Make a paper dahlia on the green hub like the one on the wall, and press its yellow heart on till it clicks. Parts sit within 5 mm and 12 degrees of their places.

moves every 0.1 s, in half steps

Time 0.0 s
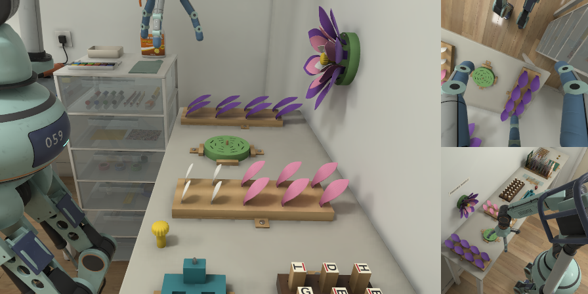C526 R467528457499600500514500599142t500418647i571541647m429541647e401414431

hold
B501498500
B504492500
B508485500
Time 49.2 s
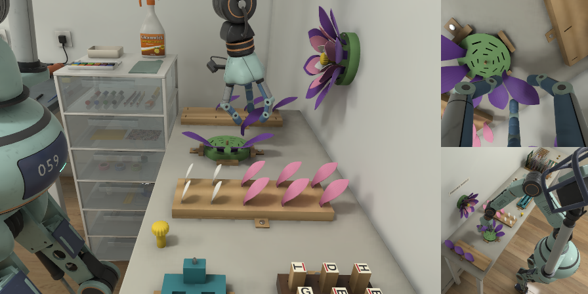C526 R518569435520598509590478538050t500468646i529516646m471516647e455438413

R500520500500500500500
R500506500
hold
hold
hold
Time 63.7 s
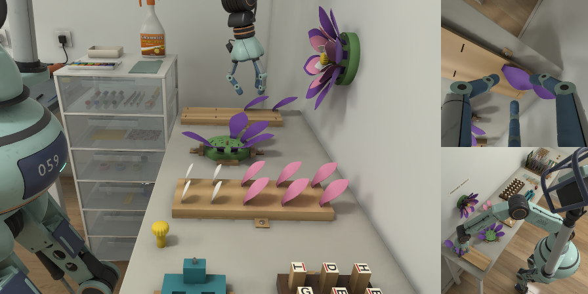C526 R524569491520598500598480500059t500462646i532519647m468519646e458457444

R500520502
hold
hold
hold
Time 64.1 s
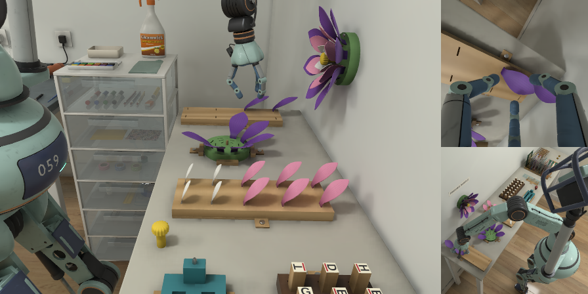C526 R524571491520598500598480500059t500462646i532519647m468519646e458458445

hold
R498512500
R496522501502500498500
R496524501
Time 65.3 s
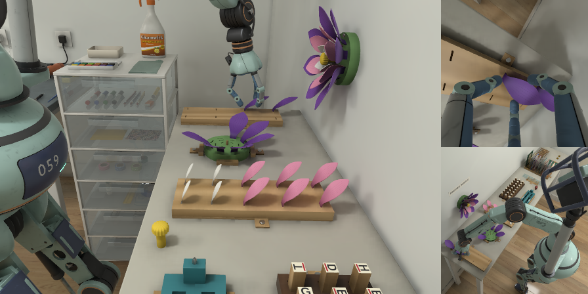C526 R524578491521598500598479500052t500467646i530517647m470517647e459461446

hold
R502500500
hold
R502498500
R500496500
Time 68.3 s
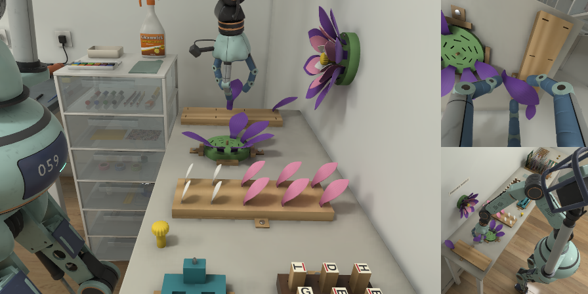C526 R506560457504598521521478595050t500468646i528516646m470516647e450435418

R465506434498420500500
R470510441498430500500
R478516453500442500500
R486530470500462500500
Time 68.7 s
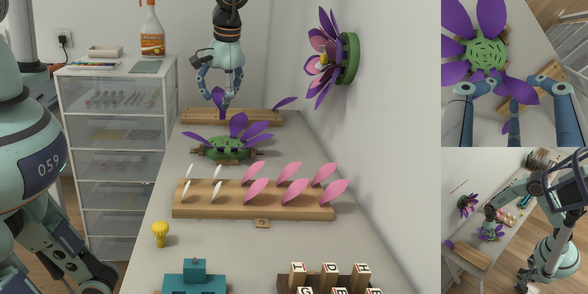C526 R499563444493598521467478592050t500468646i528516646m470516647e452435412

R492542485498482500500
R497542496498494500500
R500536500
R500522500
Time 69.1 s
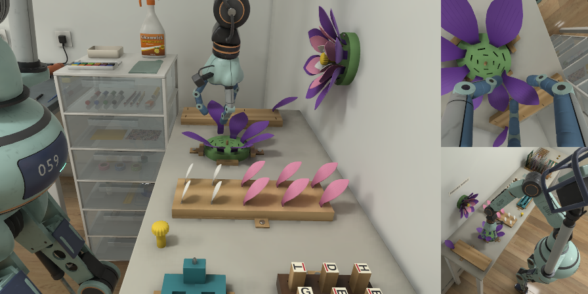C526 R498571442491598520463478590050t500468646i528516646m470516647e455439413

hold
R500500500
hold
hold
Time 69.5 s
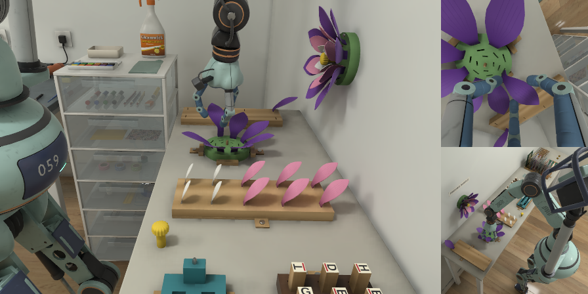C526 R498572442492598520463479590050t500468646i528516646m470516647e456439414

R498500502504498497500
R498502502505498493500
R498504500503498496500
R500506500
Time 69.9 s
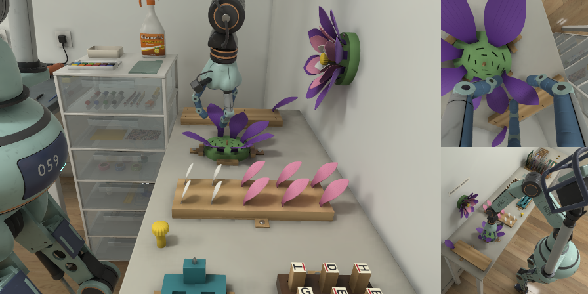C526 R498573443494597522461477589049t500468646i528516646m470516647e456439413

R502510500
R502512500
R500512498
R500514498
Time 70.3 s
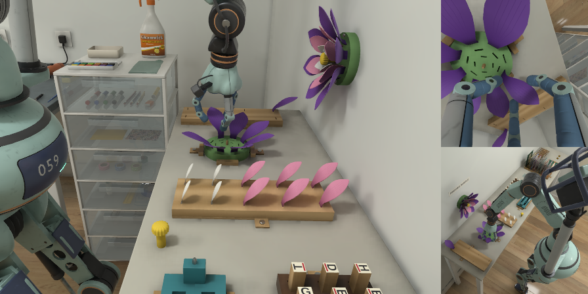C526 R498575443494597522461477589049t500468646i528516646m470516647e457440413

R500512500
R500510500
hold
hold
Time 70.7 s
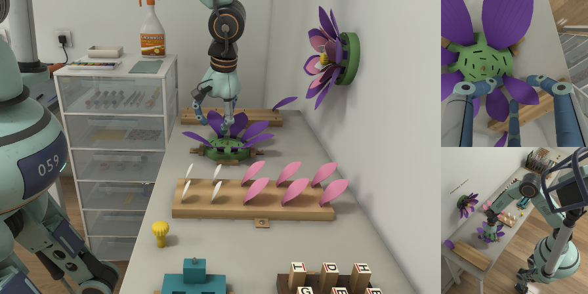C526 R498577442494597522461477589049t500468646i528516646m470516647e458442414

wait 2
Rt500499500
Rt500498500i501501500m500501500
Rt500495500i504502500m498502500
Rt500495500i504503500m497503500
hold
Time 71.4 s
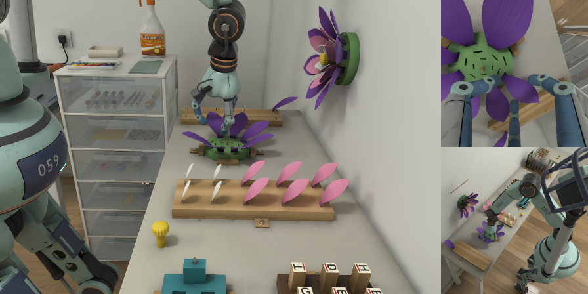C526 R498577442494597522461477589056t500464646i531518646m469518647e458442414

hold
hold
hold
R500490500
R500468500
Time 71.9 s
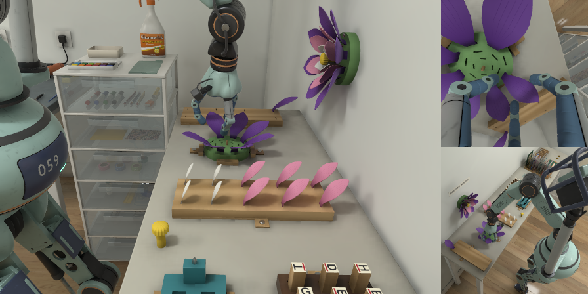C526 R498576442494597522461477589059t500462646i532519646m467519647e458441413

R501454504500502500500
R505452507500508500500
R517462518500520500500
R533472534500538500500
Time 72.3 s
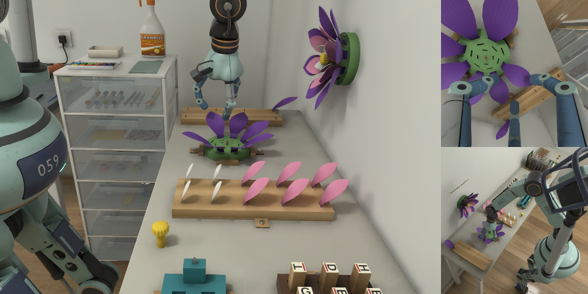C526 R500566444496597522468477592059t500462646i532519646m467519647e452436413

R547486548500558502500
R561494563500574502500
R568496570500582502500
R570498573500586502500
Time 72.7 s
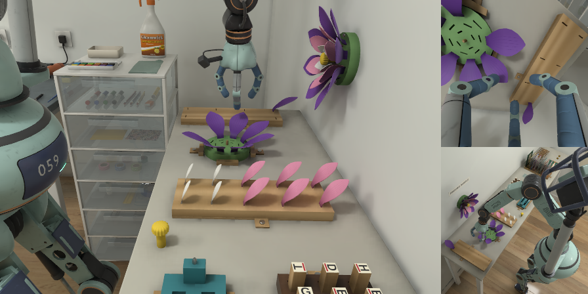C526 R513564457506598521519478596059t500462646i532519646m467519647e454440419

R570500573500588500500
R573500577502590500500
R573498575502588500500
R572500573502588500500
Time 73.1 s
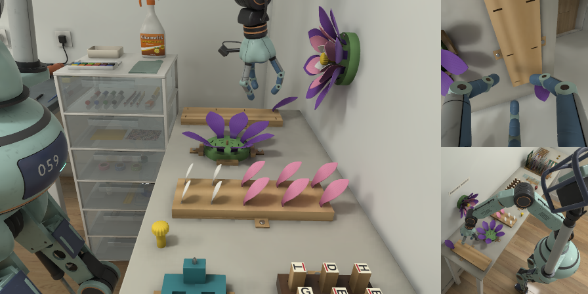C526 R529564474517598513574479564059t500462646i532519646m467519647e459449430

R568502570502584500500
R565504566502578500500
R554510555502564500500
R540516541502548500500
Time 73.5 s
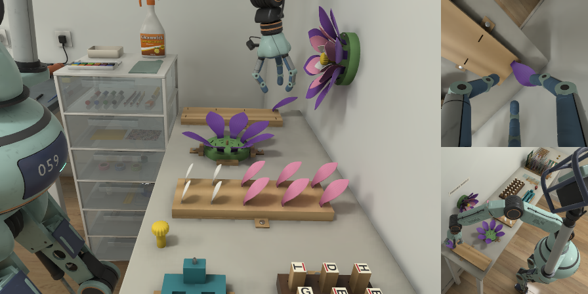C526 R543565488520598502597480513059t500462646i532519646m467519647e465467442

R523524523502530498500
R511532511502514498500
R503530504
R500516500
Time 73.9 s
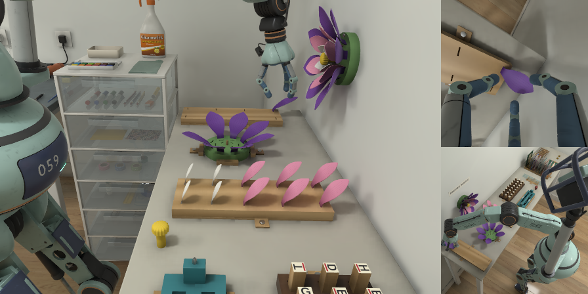C526 R546571491521598500598479499059t500462646i532519646m467519647e467476446

hold
hold
hold
hold
R498510500
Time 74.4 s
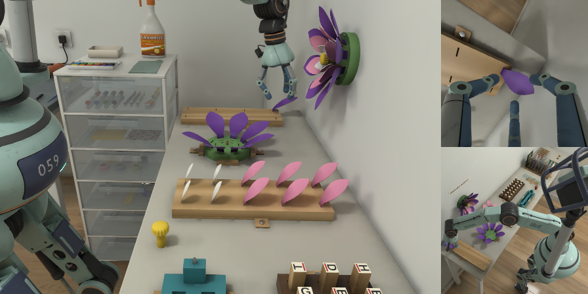C526 R546572491521598500598479499059t500462646i532519646m467519647e467476445

R496522499
R496526499498500500500
R498520500
R500514502
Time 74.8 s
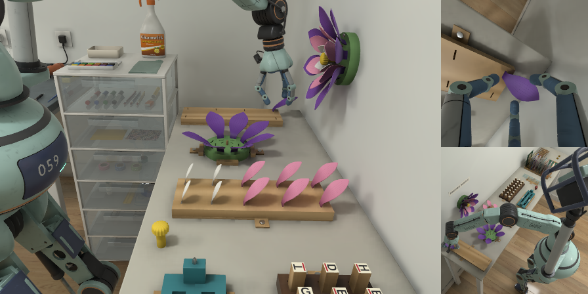C526 R546576491521598499598479500059t500462646i532519646m467519647e468478446

R502510500t500505500i496497500m505497500
R500506500
R500504500t500505500
Rt500501500i499499500m502499499
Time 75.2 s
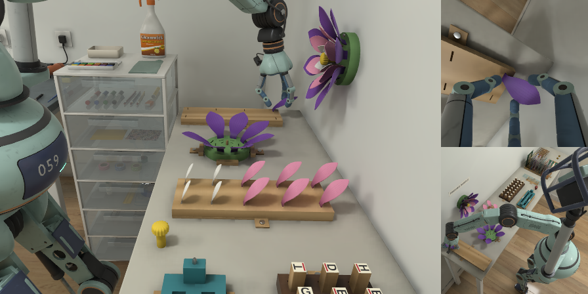C526 R546578491521598499598479500052t500467646i530517647m470517647e468479446

Rt500499500
R502500500
hold
hold
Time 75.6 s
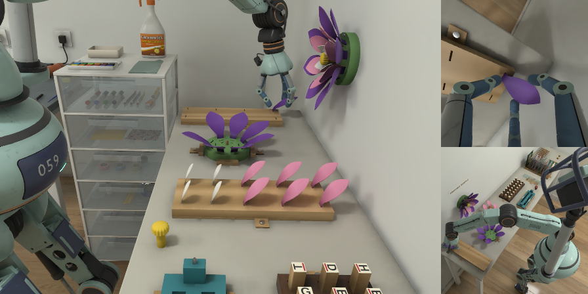C526 R546578491521598499598479500052t500466646i531517647m471517646e468479446

R502500500
R502498500
R500496500
R500492500
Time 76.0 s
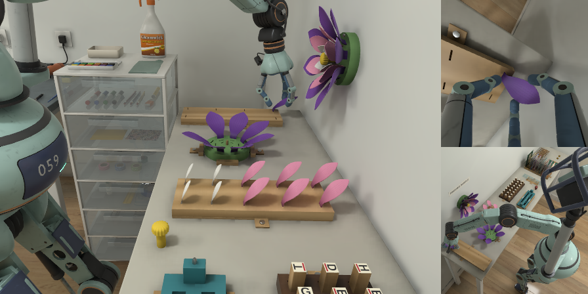C526 R546577491521598499598479500052t500466646i530517647m471517646e468479446

R500492500
R500490500
R500490500
R500494500
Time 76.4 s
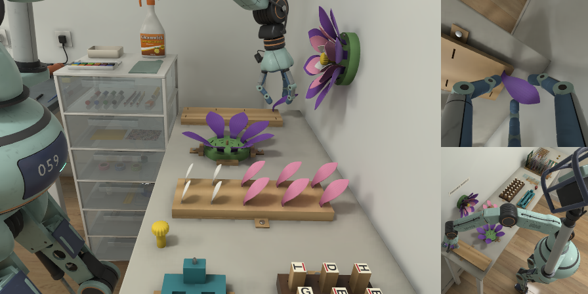C526 R546575491521598499598479500052t500466646i530517647m471517646e468478446

Rt500501500i498500500m502499500
hold
hold
hold
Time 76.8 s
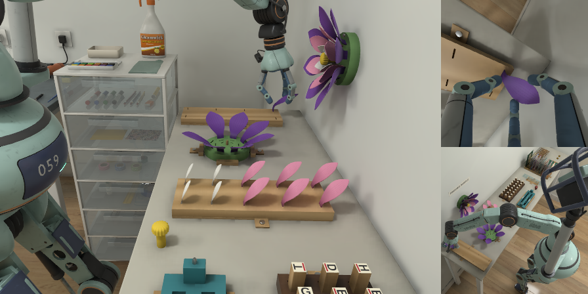C526 R546575491521598499598479500051t500467646i530517647m471516646e468478446

R500476500
R500452500
R498436498500496500500
R491432493500490502500
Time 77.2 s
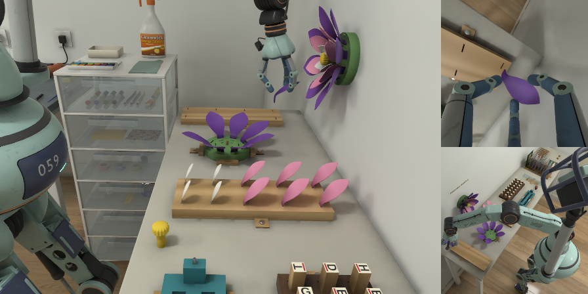C526 R546563490521598500598479503051t500467646i530517647m472516646e466470444

R479444481500474502500
R469460466500456500500
R455474451500436500500
R446486443500422500500
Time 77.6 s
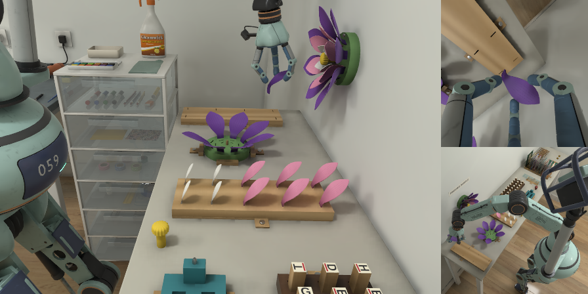C526 R536556481519598510586478546051t500467646i530517647m472516646e460452434

R439494437500414500500
R439498435498414500500
R441500435498412500500
R441500439500412502500
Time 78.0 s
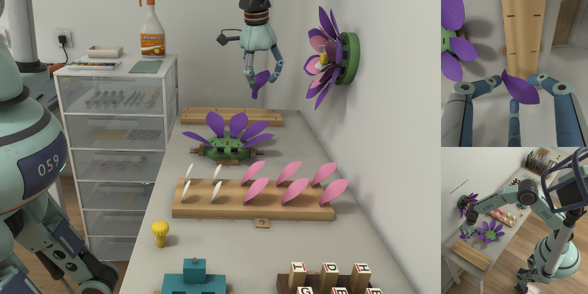C526 R524556469511598519547478585051t500467646i530517647m472516646e456443426

R441500439500412502500
R441502437498412500500
R441502437498410500500
R441500439498412502500
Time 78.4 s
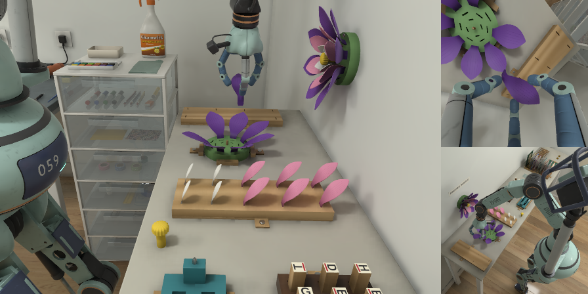C526 R511556455497598522484478596050t500467646i530517647m472516646e452437417

R441500439498412502500
R442502441498412502500
R442506441498414502500
R444510443500416500500
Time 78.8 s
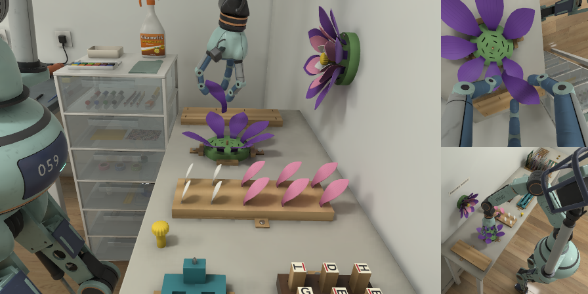C526 R497557442484598515429478566050t500467646i530517647m472516646e450434413

R451518450500428500500
R463528465498446500500
R479544481498466502500
R493556491498486502500
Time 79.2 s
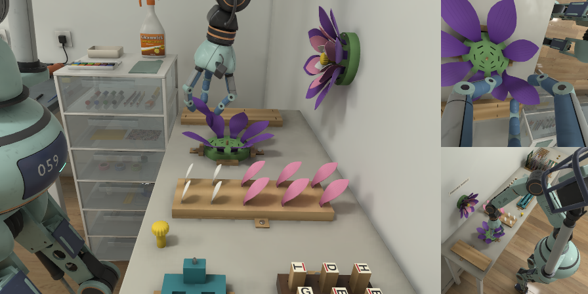C526 R490564435479597509410477538050t500467646i530517647m472516646e451434412

R500552498
R498540500
R500522500500500498500
hold
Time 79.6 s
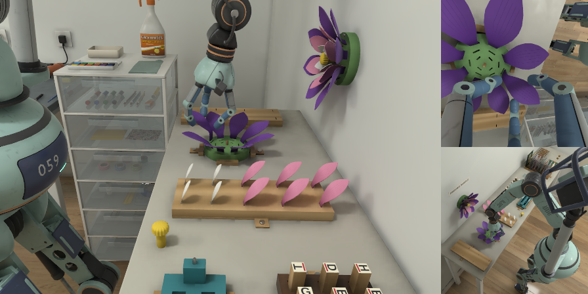C526 R490572434479598508410478538050t500467646i530517647m472516646e456439413

R500500500
hold
hold
hold
hold
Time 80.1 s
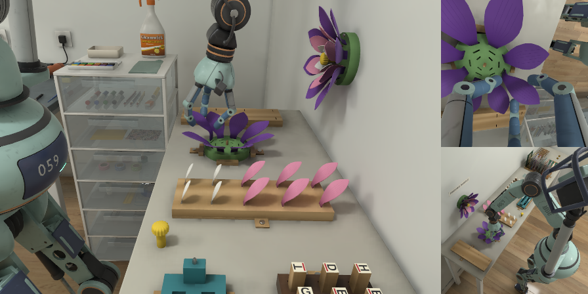C526 R490571434480598508410478538050t500467646i530517647m472516646e455439413

R500500502500496498500
R501502504500494498500
R501504504
R500508502
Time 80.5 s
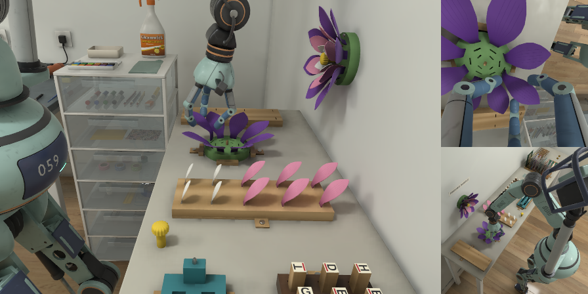C526 R490572435480598508409479535050t500467646i530517647m472516646e456439414

R500510500
R500510500
R500512500
R500514500
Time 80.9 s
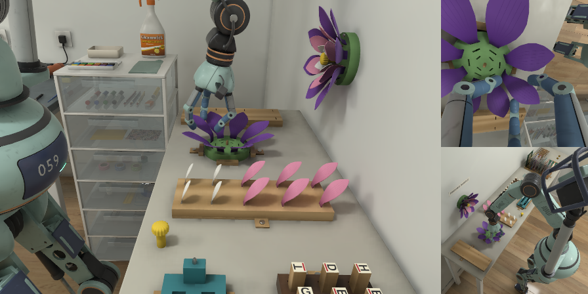C526 R490574435480598508409479535050t500467646i530517647m472516646e457441414

R500512500
R500510500
hold
hold
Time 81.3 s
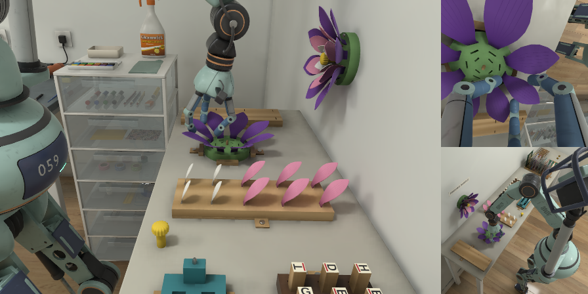C526 R490576435480598508409479535050t500467646i530517647m472516646e458442414

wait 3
Rt500499500i500500499m500501500
Rt500497500i502501500m497502500
Rt500496500i503502500m496503500
Rt500496500m496502500
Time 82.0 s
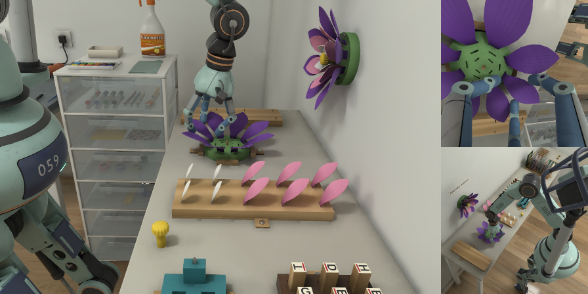C526 R490576435480598508409479535055t500465646i531518647m470518646e458442414

hold
hold
hold
R500498500
R500480500
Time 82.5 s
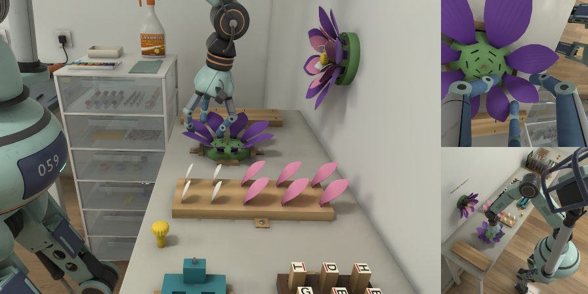C526 R490576435480598508409479535059t500462646i532519647m467519646e458442414

R500458500
R501450496500506498500
R505452489500516498500t500504500i496498500m504498500
R511464474500538498500t500512500i490494500m510494500
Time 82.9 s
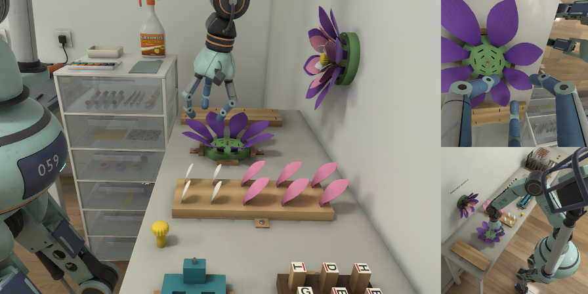C526 R491565433482598509412480544055t500464646i531518647m469518646e452436412

R519478461498558498500i490494500m510494500
R524488452497572496500t500501500i498499500m502499500
R527492448496582497500t500501499i498499499m502499499
R527496446494584497500t500501500i498499500m501499500
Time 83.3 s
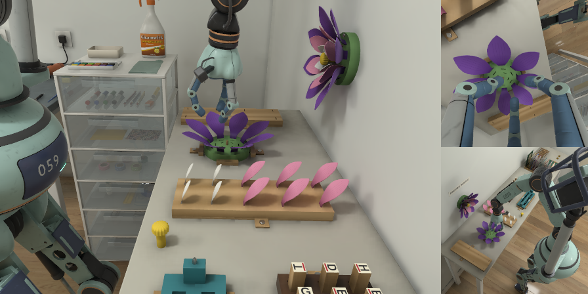C526 R498563421493599514457484589040t500472646i524514646m476514646e449432404

R525500446494586497500t500503500i497498500m503499500
R525500448494584499500t500502500i498499500m502499500
R527498448494584499500
R527500448494584501500i499499500
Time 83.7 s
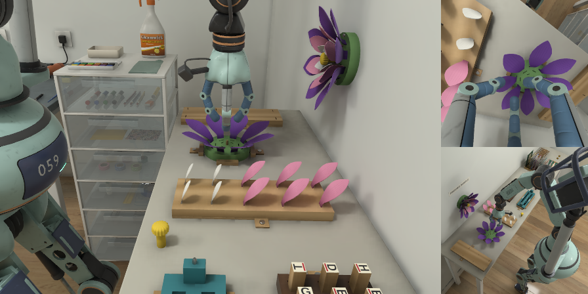C526 R503563411501599512512488599036t500473646i522513646m477513646e448432401

R527500448494584501500m501499500
R529500446492586503500i499499500
R527500448494584503500
R527500448495584505500i499499500
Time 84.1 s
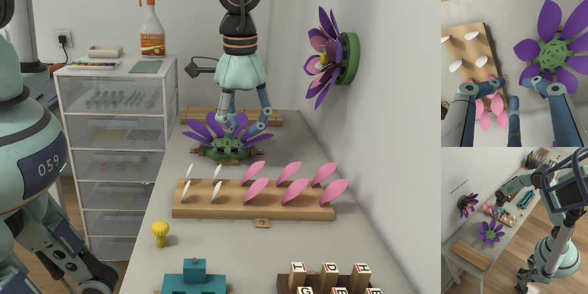C526 R509563399504600505569493572034t500474646i521512646m478512646e450433397

R527500448497584504500i499499500m501500500
R527502448497584504500
R526504450497580506500t500501500i499500500
R523506459499568504500i499500500
